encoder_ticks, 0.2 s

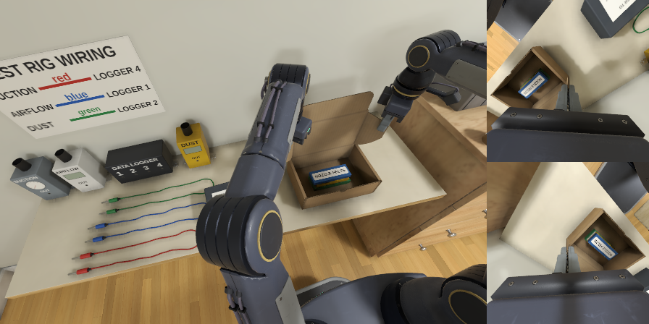R joints 0 19 4 77 -20 83 -33, 489 -269 186, 4 3 -100, -63 78 0, 2. L joints -22 40 14 61 -25 88 -17, 523 18 187, 4 -4 -100, 80 60 0, 2. Torso joints 380. Base. Camera 160 212 692, 58 -11 -81, -31 -94 -10
2045,2259,2099,2929,1822,2996,1676,2,1795,2503,2212,2744,1764,3053,1856,2,380,0,0,2048

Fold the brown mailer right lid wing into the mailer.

2014,2246,2082,2954,1821,2986,1836,0,1766,2498,2183,2756,1780,3049,2006,0,380,0,0,2048
